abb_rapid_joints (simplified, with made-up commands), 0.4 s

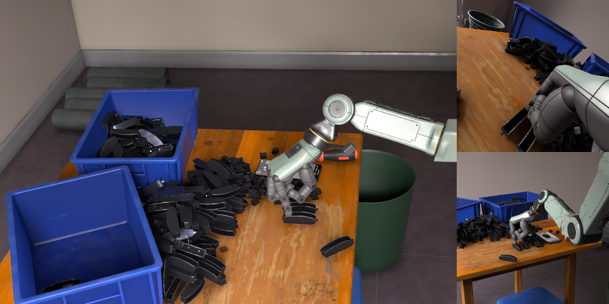R joints 77 31 71 31 -71 -35, 352 -622 31, 17 5 -98, 74 -67 9, 0, tips 28 53 97, 23 59 149, 7 53 90, -13 48 80. Torso joints 467. Camera 1489 104 1058, -66 -52 -54, -57 82 -8
MoveAbsJ [77.1,30.5,71.1,30.7,-70.9,-34.7], v10, fine, tool0;
g_MoveTo 0.0;
Set_thumb [27.5,52.8,96.7];
Set_index [22.9,58.6,149.2];
Set_middle [7.5,52.6,90.0];
Set_ring [-13.4,48.3,79.7];
Set_torso [466.5];

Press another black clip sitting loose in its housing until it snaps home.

MoveAbsJ [76.4,30.5,68.1,28.6,-68.9,-33.7], v40, fine, tool0;
Set_thumb [27.6,52.6,97.0];
Set_index [23.4,57.3,148.4];
Set_middle [7.4,52.2,89.9];
Set_ring [-13.3,48.3,80.3];
